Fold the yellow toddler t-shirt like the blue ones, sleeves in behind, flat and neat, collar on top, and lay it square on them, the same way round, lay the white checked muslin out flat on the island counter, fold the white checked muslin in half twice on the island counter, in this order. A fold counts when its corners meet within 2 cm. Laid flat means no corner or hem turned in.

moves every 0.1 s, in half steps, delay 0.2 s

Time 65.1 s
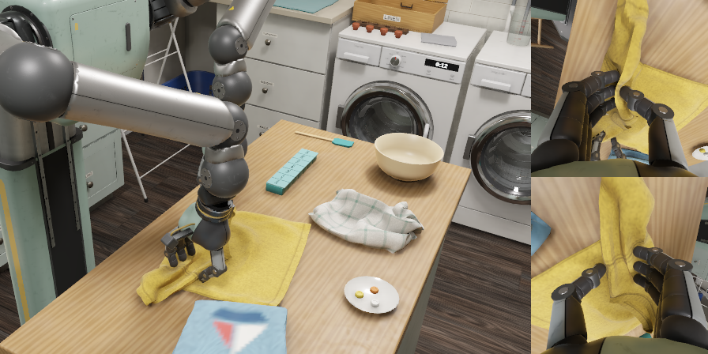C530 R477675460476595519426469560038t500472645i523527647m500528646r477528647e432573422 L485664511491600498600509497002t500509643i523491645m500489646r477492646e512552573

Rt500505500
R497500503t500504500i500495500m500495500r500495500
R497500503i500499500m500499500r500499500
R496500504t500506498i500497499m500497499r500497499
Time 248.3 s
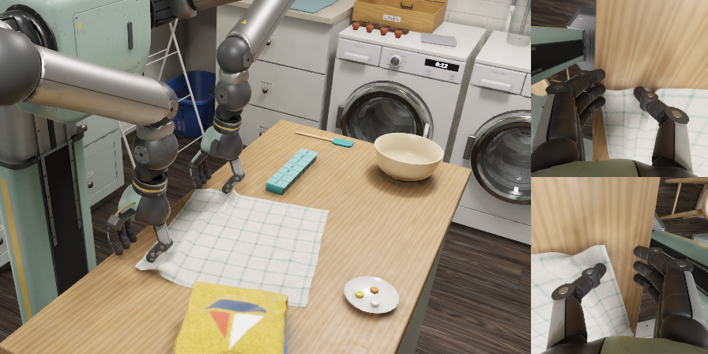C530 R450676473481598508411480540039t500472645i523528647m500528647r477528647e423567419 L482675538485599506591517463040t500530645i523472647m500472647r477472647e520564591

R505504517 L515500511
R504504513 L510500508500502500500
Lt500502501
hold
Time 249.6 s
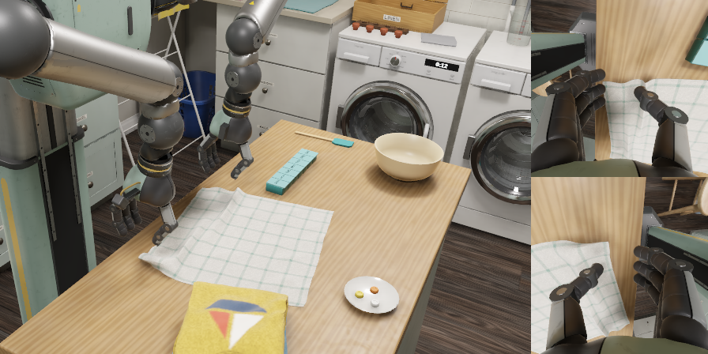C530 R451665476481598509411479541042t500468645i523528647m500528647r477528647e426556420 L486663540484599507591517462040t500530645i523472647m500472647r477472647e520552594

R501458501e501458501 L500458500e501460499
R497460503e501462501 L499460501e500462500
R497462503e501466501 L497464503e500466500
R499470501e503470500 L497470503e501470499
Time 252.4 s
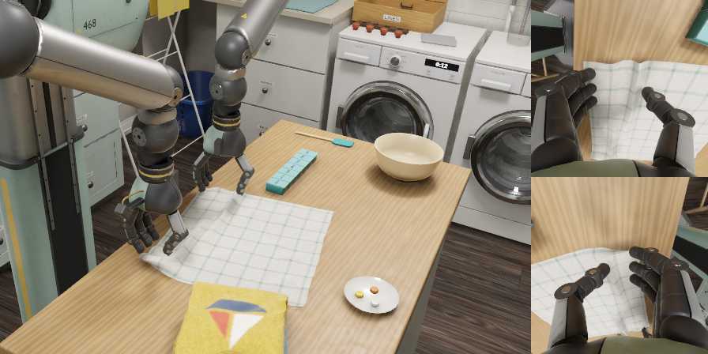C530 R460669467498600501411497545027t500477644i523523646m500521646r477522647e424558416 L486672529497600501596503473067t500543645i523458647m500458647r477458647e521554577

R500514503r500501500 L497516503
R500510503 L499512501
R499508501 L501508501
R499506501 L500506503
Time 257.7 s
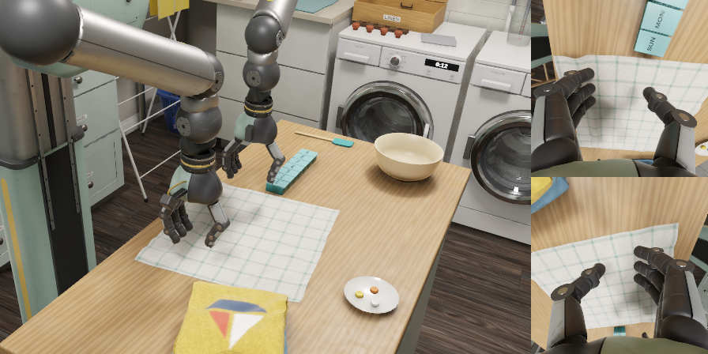C530 R480663468497600502409497541042t500470645i523529646m500529647r477529647e436554424 L505663530497600501594503467068t500544645i523458647m500458647r477457647e522548589

R562492484500496500500t500498500i500503500m500503500r500503500 L556494484t500499500i500501500m500501500r500501500
R565492482500496500500i500501500m500501500r500501500 L560494483t500495500i500503500m500503500r500503500
R570492479500494500500t500497500i500503500m500503500r500502500 L563494483t500498500
R574494481500494500500t500498500i500501500m500501500 L565494482t500498500i500501500m500501500r500501500
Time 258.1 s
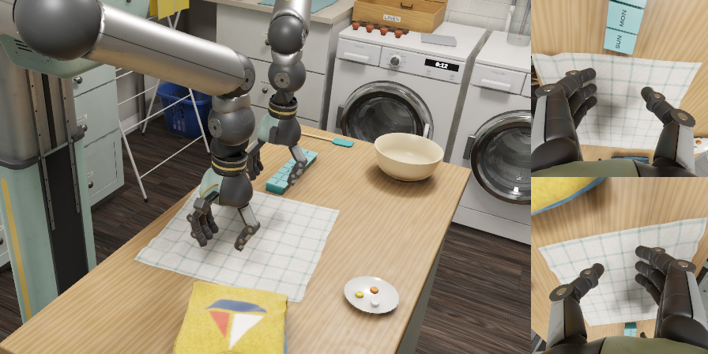C530 R494662463496600502408496538046t500468645i523531646m500531647r477531647e442554428 L518661526496600501594505467063t500540645i523460647m500460647r477459647e522548588

R577496481500496500500t500497500i500503500m500503500r500503500 L569496480500498500500t500494500i500503500m500503500r500503500e496504469
R579496479500496500500t500499500i500501500m500501500r500502500 L573496479t500498500i500503500m500503500r500503500e494504464
R582496477500496500500t500497500i500503500m500503500r500503500 L575496478i500501500m500501500r500501500
R577496478499496499500 L569498480t500495499i500503499m500503499r500503499
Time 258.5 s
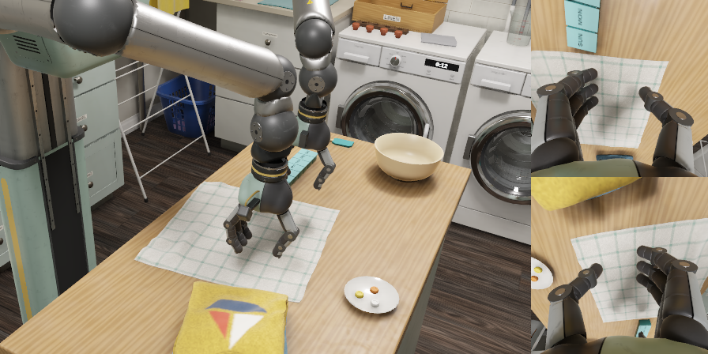C530 R512661458495600502406495534050t500466645i523533646m500533647r477533647e452555438 L534660521495600501595505468055t500536645i523463647m500463647r477462647e522549583

R549496488 L543496488t500501500i500502500m500502500r500502500
R514496498 L511498498t500501500i500501500r500502500
R496496501
hold
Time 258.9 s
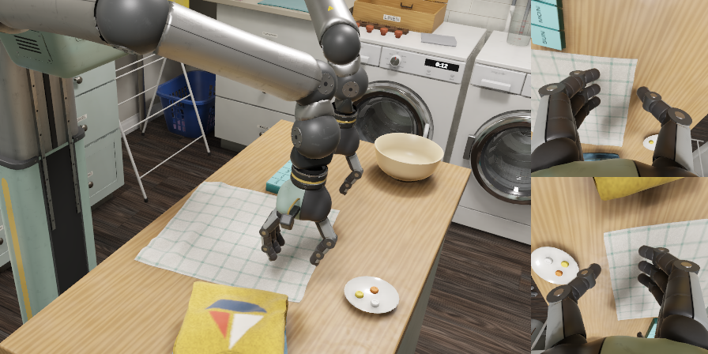C530 R523661455495600502406495532054t500464645i523535646m500535647r477535647e458557446 L544660518495600501595505468053t500535645i523465646m500465647r477464647e521550578

hold
hold
R499502501
L499500501
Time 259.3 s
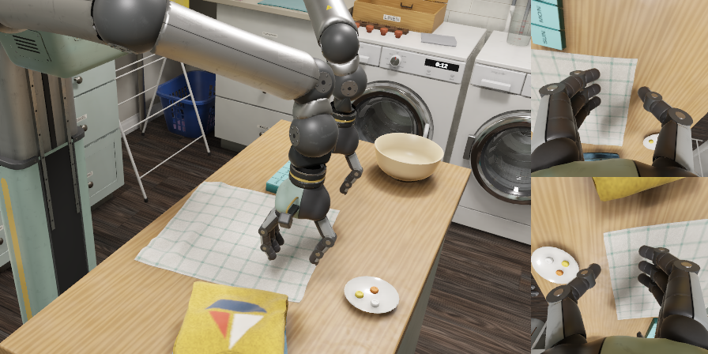C530 R523661455496600501406495533054t500464645i523535646m500535647r477535647e458557446 L544660518495600501595505468053t500536645i523465646m500465647r477465647e521550578

hold
hold
R497498500
hold
R499506501 L500506500
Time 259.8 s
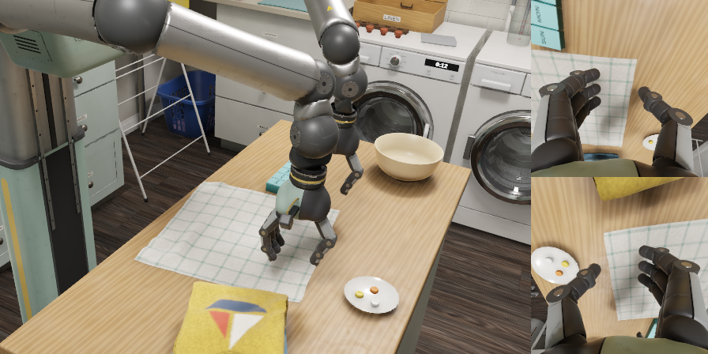C530 R523661455496600501406495532054t500464645i523535646m500535647r477535647e458557446 L544660518495600501595505468053t500536645i523465646m500465647r477465647e521551578

R499520501 L500520500
R497528500 L499528499
R497530500 L500530497e499534484
R497526500 L500526497e502540493
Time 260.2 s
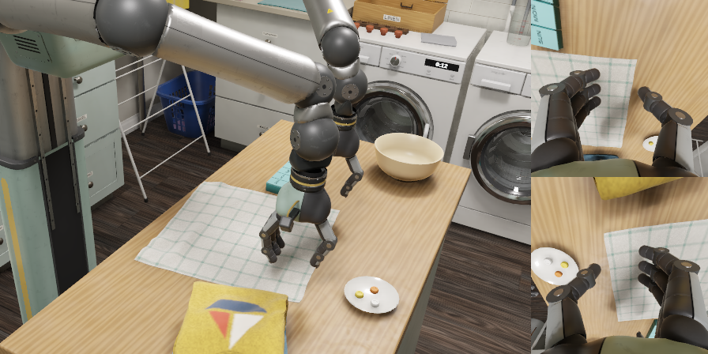C530 R523664455496600501406495532054t500464645i523535646m500535647r477535647e459560447 L544663518495600501595505468053t500536645i523465646m500465647r477465647e521553577

R497526500e509518513 L499526499e500540492
R499522501 L500522500e499530490
R497520503 L499520501
R496520501 L497518500
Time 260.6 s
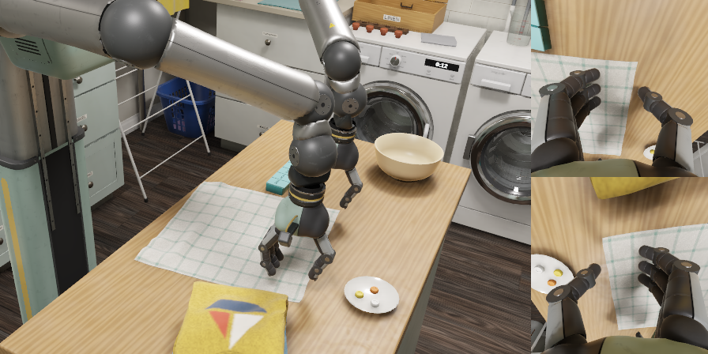C530 R523670454495600501406495533054t500464645i523535646m500535647r477535647e460563448 L545670517495600501595505468053t500536645i523465646m500465647r477465647e521560576

R497516500 L499516499
R497514500 L500512500
R496514501 L497512503
R499512501 L496510501
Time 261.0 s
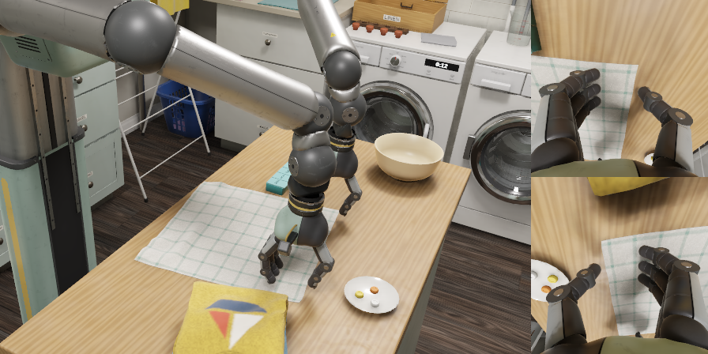C530 R523675455496600501406495532054t500464645i523535646m500535647r477535647e460566449 L545674517495600501595505468053t500536645i523465646m500465647r477465647e521563575

R499510501 L497510500
R497506503 L499508501
R496504501 L497506503
hold
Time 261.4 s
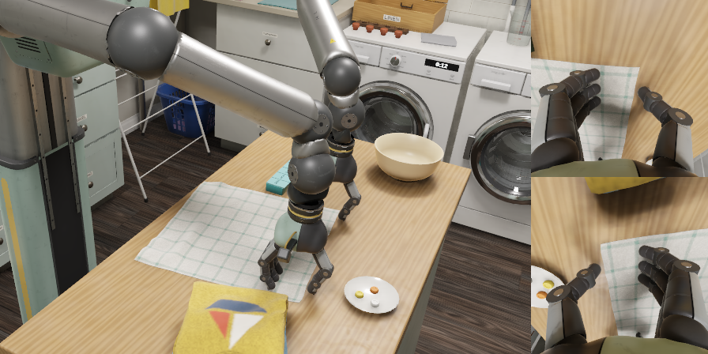C530 R523678455496600501406495532054t500464645i523535646m500535647r477535647e461567450 L545676517496600501595505468053t500535645i523465646m500465647r477465647e521564574

R497502500 L497506503501500501500t500502501
hold
Lt500503501
hold
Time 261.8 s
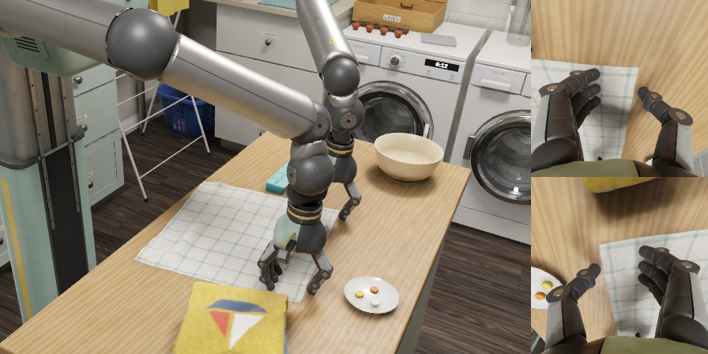C530 R523678455496600501405496532054t500464645i523535646m500535647r477535647e461568450 L545676517496600501595504468052t500535645i523465646m500465647r477465647e521565574

R499502501501500501500
Lt500504501
hold
R496502501500500500500 L497506503501500501500
R496504501499500499500t500498500 L497506503500500500500t500505501
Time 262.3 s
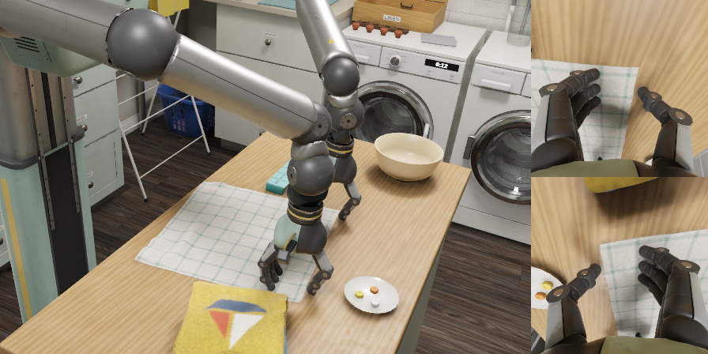C530 R523678455496600502406496532053t500464645i523535646m500535647r477535647e461568450 L545676517497600501595504468052t500535645i523465646m500465647r477465647e521565574

R497504500499500499500t500501500m500499500r500499500 L496506501500500500500t500500501m500501500
Rt500504500i500498500m500498500r500497500 Lt500496500i500502500m500502500r500502500
Rt500508499i500496500m500496499r500496499 Lt500492499i500504500m500504500r500504500
R496502501t500506500i500497500 Lt500494499
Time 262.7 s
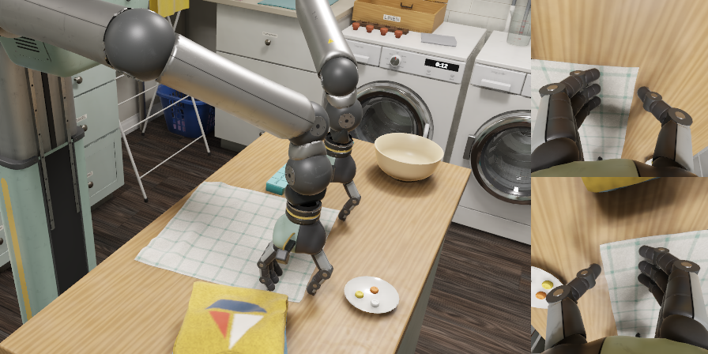C530 R523678455497600501405497532053t500464645i523535646m500535647r477535647e460568449 L545676517498600501595502468052t500535645i523465646m500466647r477465647e521564575

Rt500507499i500496500m500496500r500496500 Lt500493499i500504500m500504500r500504500
Rt500499501i500498501m500500501r500500501 Lt500501501i500501500m500501500r500501500
R496502501 Lt500503501i500501500
Rt500499501i500498500m500499500r500499500 Lt500501501i500502500m500502500r500502500
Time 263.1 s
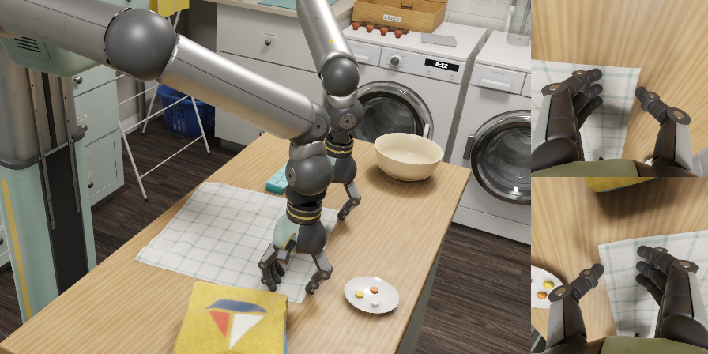C530 R523678455497600501405497532044t500470644i523532646m500531646r477530646e460568449 L545677517497600501595503468044t500530644i523468647m500469647r477469647e521564575

Rt500502500 Lt500498500i500501500
Rt500505499i500497499m500497499r500496499 Lt500495499i500503499m500503499r500503499
Rt500508498i500496499m500496499r500496499 Lt500501501i500501500m500501500r500501500
Rt500507499 Lt500500501i500501500m500502500r500501500
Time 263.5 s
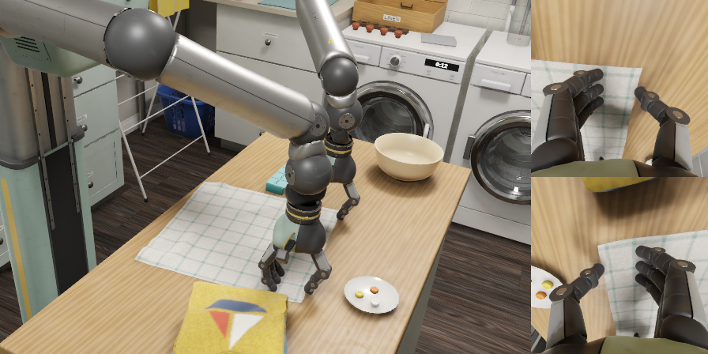C530 R523678455497600501405497532043t500469645i523530647m500530646r477530647e460568449 L545677517498600501595503468043t500531644i523469647m500470647r477470647e521564575

Rt500506499i500497500m500497500r500497500 Lt500500501m500501500
Rt500504500i500497500m500497500r500497500 Lt500496500i500502500m500502500r500502500
Rt500502500 Lt500492498i500504499m500504499r500504499
hold
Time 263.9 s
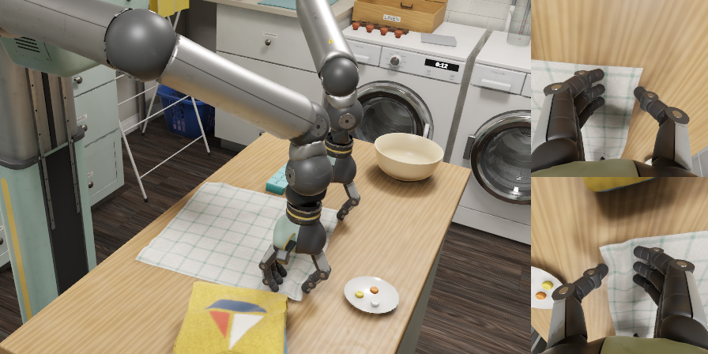C530 R523679455497600501405497532033t500476643i523527646m500526646r477526646e460568449 L545676517498600501595502468041t500530645i523471646m500472646r477471646e521564575

Rt500499500 Lt500493499i500503500r500503500
Rt500498501m500500501r500500501 Li500503500m500502500r500503500
Rt500497502i500498501m500499501 Lt500496500m500503500
Rt500500501i500500501m500500501 Lt500496500i500503500m500503500r500503500
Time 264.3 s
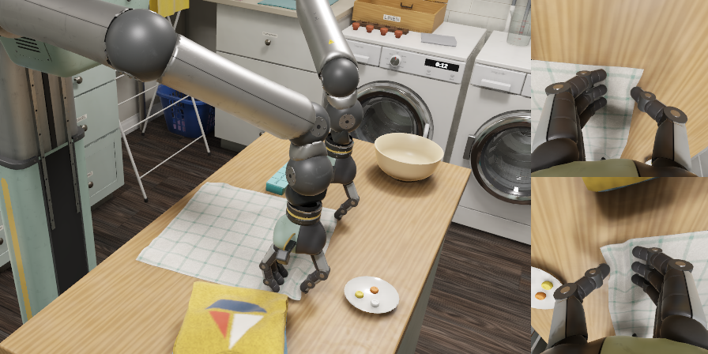C530 R523679455497600501405497532030t500477643i523526646m500525646r477524646e460568449 L545677517497600501595503468031t500524643i523474646m500475646r477475646e521565575

Rt500504500i500498500m500498500r500498500 Li500503500m500503500r500503500
Rt500505499i500497499m500497499r500497499 Lt500497500i500503500m500503500r500503500
Rt500506498i500496499m500496499r500496499 Lt500497500i500503500m500503500r500503500
Rt500505498r500496499 Lt500497500m500503500
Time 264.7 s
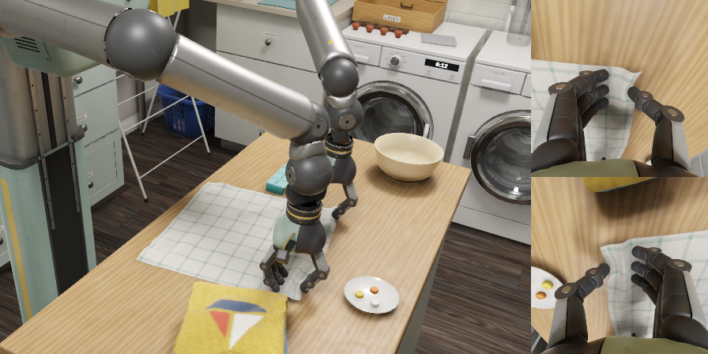C530 R523678455497600501405497532027t500479644i523525646m500523646r477523646e460568449 L545677517497600501595503468025t500520643i523478646m500478646r477478646e521565575

Rt500504499i500497500 Lt500497500i500502500m500503500r500503500
Rt500503500m500498500 Lt500497500i500502500m500503500
Ri500498500m500498500r500498500 Lt500497500i500503500m500503500r500503500
Rt500502500i500498500m500498500r500498500 Lm500503500
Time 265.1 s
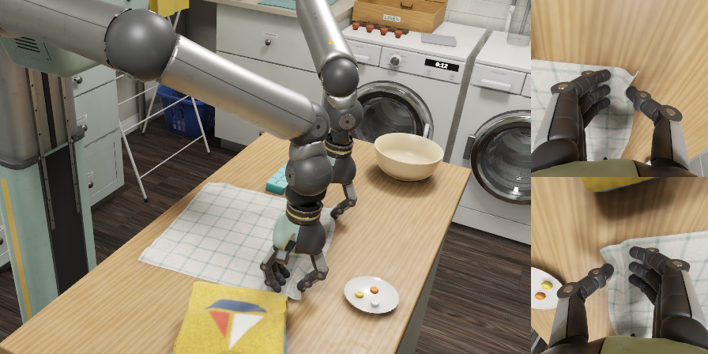C530 R523679455497600501405497532019t500484642i523522646m500521646r477520646e460568449 L545677517497600501595503468020t500517643i523480646m500480646r477480646e521565575

Rt500502500i500498500m500498500r500498500 Lt500497500i500503500m500503500r500503500
Rt500502500i500497500m500498500r500498500 Lm500503500r500503500
Rt500502500m500498500 Lt500497500i500502500m500503500r500503500
Rt500502500m500498500r500498500 Li500502500r500503500
Rt500502500i500498500m500498500 Lt500498500i500503500m500503500r500503500
Rt500502500i500498500m500498500r500498500
Rt500502500i500498500m500498500r500498500 Lt500500501i500501500m500501500
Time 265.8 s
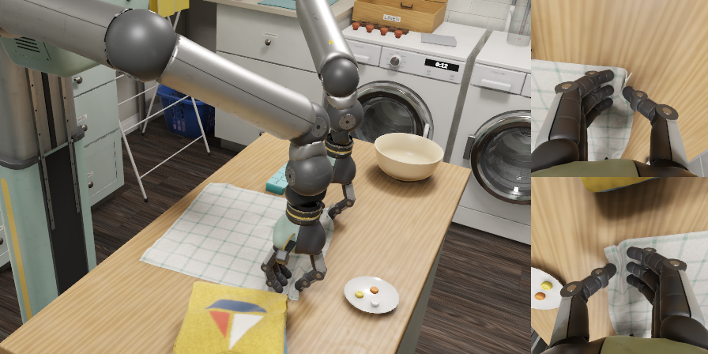C530 R523679455497600501405497532012t500487643i523518645m500517646r477516645e460568449 L545677517497600501595504468010t500513643i523484645m500485646r477485646e521565574

Ri500498500m500498500 Lt500501501
Lt500502501i500500501
Rt500499500 Lm500500501r500500501
Rt500498501i500500501m500500501 Lt500503501
Rt500501500i500499500m500499500r500499500
Rt500502500i500498500r500498500 Lt500503501i500499500m500499500r500499500
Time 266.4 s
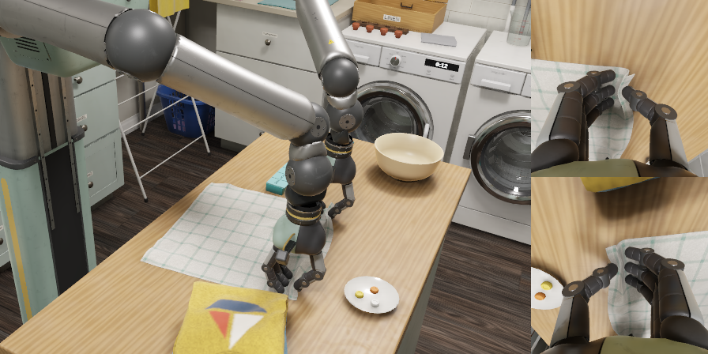C530 R523679455497600501405497532009t500488643i523516645m500515646r477514645e460568449 L545677517497600501595504468009t500513644i523485646m500486646r477486646e521565574

R499502501501500501500t500503499m500498499 Li500501500r500500501
Ri500498500 Lt500503502i500501501m500500501
R499502501501500501500t500502500i500498500m500498500r500499500 Lt500501502i500502501m500501501r500502501
Rt500502500r500499500 Lt500499500i500501500r500501500
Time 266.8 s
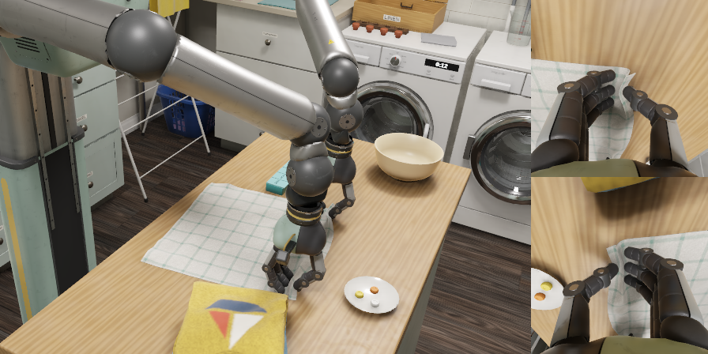C530 R523679455496600501406496533006t500490642i523515645m500514645r477513645e461568450 L545677517497600501595504468010t500514644i523486646m500486646r477486646e521565575

R499502501500500503500 Lt500495498i500503499m500503499r500503499
Rt500502500i500498500m500498500r500498500 Lt500493497i500504498m500504498r500504498
R497500500501500501500 Li500503499
R497500500i500498500 Lt500496499
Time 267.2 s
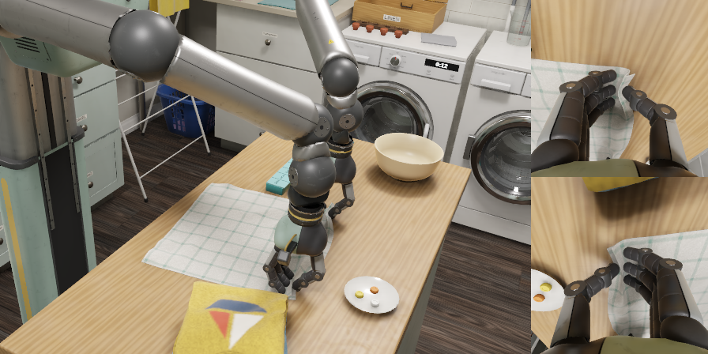C530 R523679455494600502406494533004t500491643i523514645m500513646r477512645e462569451 L545677517497600501595504468005t500511643i523488646m500488646r477488646e521565574

Rt500502499i500498500m500498500r500499500
Rr500499500 Lm500503500r500501500
Rt500503499 L498502504
Ri500498500m500498499r500499500
Lt500497499i500501500
Rm500497499r500499500
Lr500501500
hold
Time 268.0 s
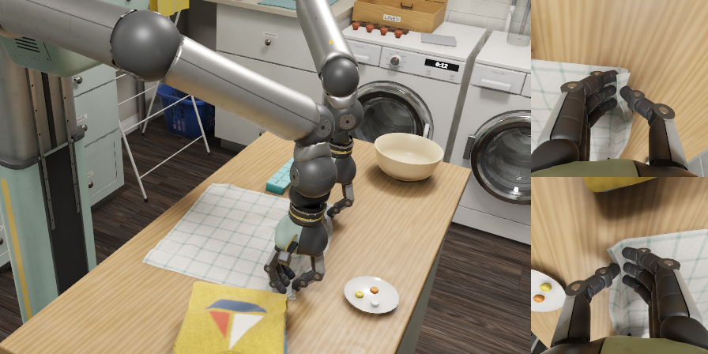C530 R523679455494600502406494533003t500492643i523512646m500512646r477509645e462569451 L545677517497600501595503468004t500509643i523490646m500488646r477492645e521565575

Li500501500
Lt500496499
hold
Lm500504499
Li500501500
hold
Lr500501500
R496496501 L497500503
R496488501 L496492504
R493482501499500499500 L493484504
R490478504i500499500r500499500 L490478504500502500500i500501499m500503499
R488476505500500497500t500503499 L490478504501502501500t500497499
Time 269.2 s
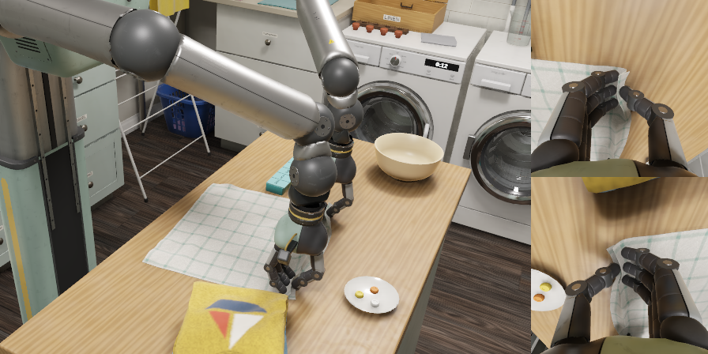C530 R523677455494600502406494533002t500492643i523511645m500512646r477509645e461567450 L545676517497600501595504468001t500508643i523491646m500489646r477492645e521563576

R487476504 L488478505i500501500
R484478504 L487478504
R484478504499500499500i500499500m500496499 L487478504
R483476505 L483476505499500499500m500504499r500501500
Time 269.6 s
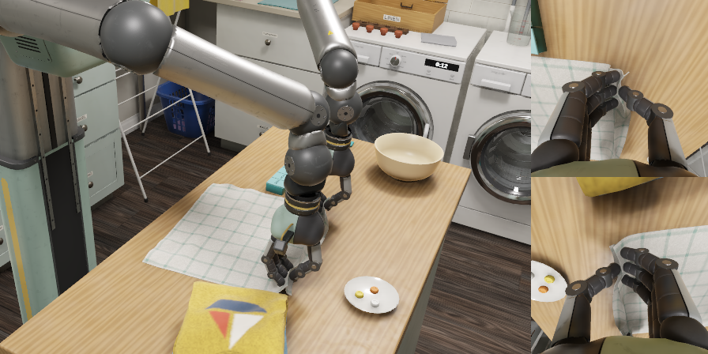C530 R521673455496600502406495533002t500493643i523510645m500512646r477509645e458563446 L543671518496600502594504467000t500508643i523492645m500489646r477492645e522560577

R481476506500500497500 L481476506t500497499i500501500
R478474506t500503499r500499500 L480474508499500499500
R476474506499500499500 L477474507500500497500
R474472507499500499500 L474474507500500497500
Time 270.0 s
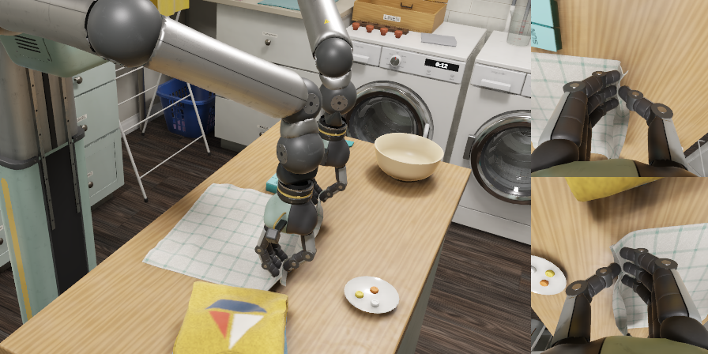C530 R518668456497600501406497533002t500493643i523510645m500512646r477508645e454559441 L540666519497600501594503467000t500507643i523492645m500489646r477493645e522557581

R473474509500500497500 L471472507499500499500
R470474509500500497500 L470472509499500499500
R470470509499500499500 L470472511500500497500
R474478507499500499500 L477478507
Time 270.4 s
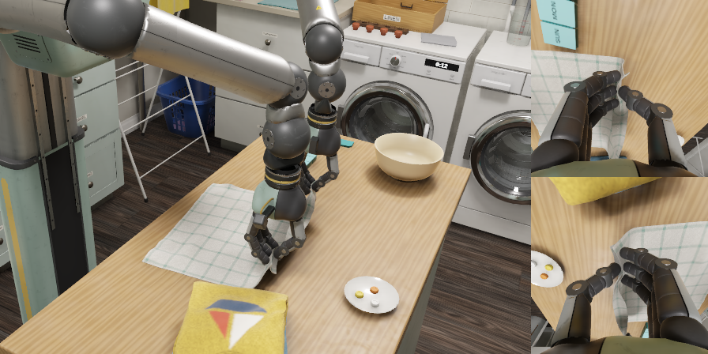C530 R512662458499600501406499533002t500493643i523510645m500512646r477508646e449554436 L534661520499600500595501467000t500507643i523493645m500489646r477493645e523553585

R487490504 L488490505
hold
L500500500
hold
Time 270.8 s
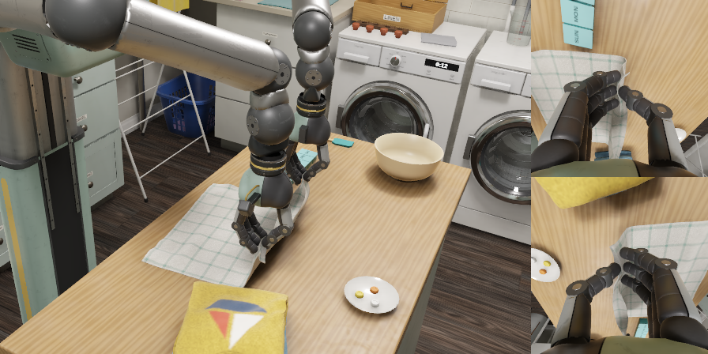C530 R508659459501600500406500533002t500493643i523510645m500512646r477508646e447552434 L530657521500600500594500467000t500507643i523493645m500489646r477493645e523551587

L496498501499500499500
hold
hold
R483498505499500496500 L484498506499500499500
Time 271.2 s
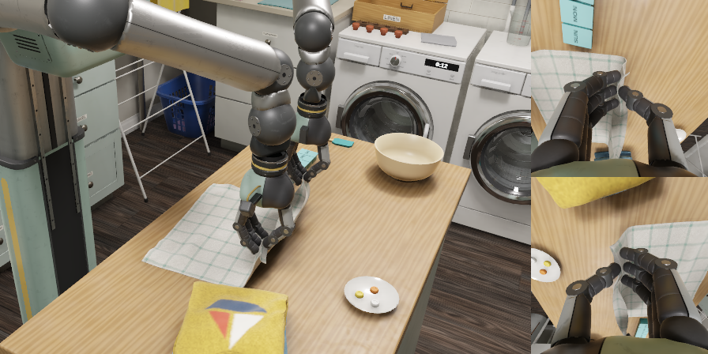C530 R509659459500600500406500533002t500493643i523510645m500512646r477508646e447553434 L530657521500600500594500467000t500507643i523493645m500489646r477493645e523551587

R468498510497500494500 L468498510497500494500e500494508
R461496511496500493500 L463496510498500491500e500492508
R461496511498500491500 L461496511499500493500e500496506
R463498510499500493500e479494484 L463498513497500494500e500498506
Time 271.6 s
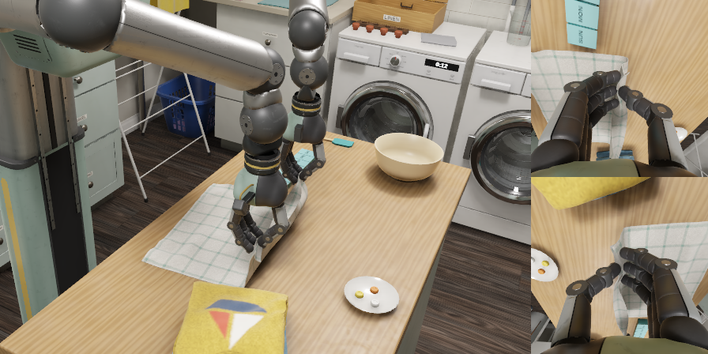C530 R505659460503600499406503533002t500493643i523510645m500512646r477508646e443552430 L526657522503600499594497467000t500507643i523493645m500489646r477493645e523550589

R464500511497500494500 L465500513497500494500
R467498511497500494500 L467498511499500493500
R466500510497500494500 L467498511499500493500
R467500508499500493500 L467498508497500494500
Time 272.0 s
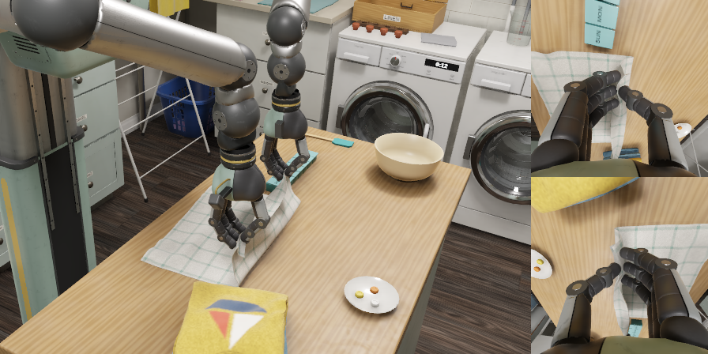C530 R497658463509600497406509533002t500493643i523510645m500512646r477508646e438551426 L519657525508600497594491468000t500507643i523493645m500489646r477493645e523549591

R467500508499500493500 L467498508496500493500
R468500510497500494500 L468500510497500494500
R471502510 L471502510499500496500
R471506510499500496500 L471506510499500496500
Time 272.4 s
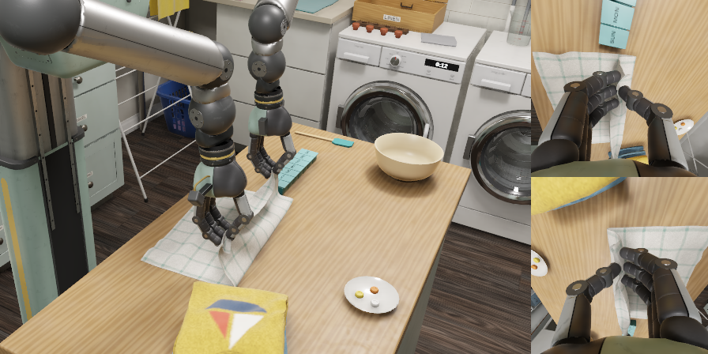C530 R490658464514599496407515533002t500493643i523510645m500512646r477508646e434551423 L512657527514599495594485468000t500507643i523493645m500489646r477493645e523549591

R471508510497500494500 L471508510497500494500
R470510509497500494500 L471510510497500494500t500496499
R473512509499500496500 L471512510499500496500
R473514509499500496500 L473516509499500496500i500501500r500501500
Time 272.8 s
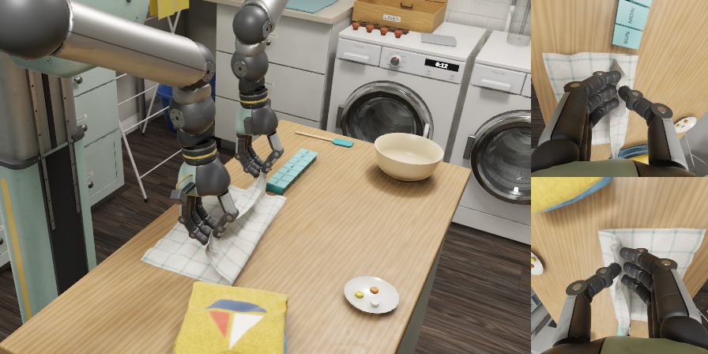C530 R484660466518598494407519532002t500493643i523510645m500512646r477508646e431553421 L506658529517598493593482468000t500507643i523493645m500489646r477493645e523550589

R473516509497500494500 L474516507499502496500m500505499
R473520509 L473518509499502496500t500496498
R476522509499500496500e499512499 L473520509497500494500i500501500r500501500e497512473
R476522509497500494500 L476522509499500493500m500506498
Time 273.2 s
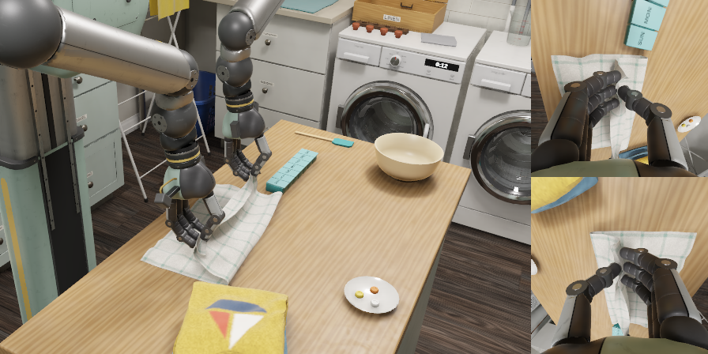C530 R478664468521597493408522532002t500493643i523510645m500512646r477508646e430556420 L500662530520598492592478468000t500507644i523493645m500489647r477494645e523553585

R476522509497500494500 L477522507497500494500
R477524507499500496500 L476526509499500496500
R480524508499500496500 L478524509499500496500
R486514505 L487512504
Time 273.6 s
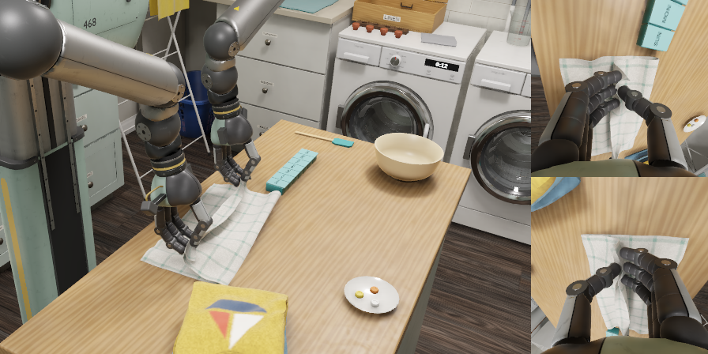C530 R473669470525597491409526532002t500493643i523510645m500512646r477508646e429560419 L495667532525597491591474468000t500506643i523494645m500489647r477495645e522557578

L494504503
hold
hold
hold
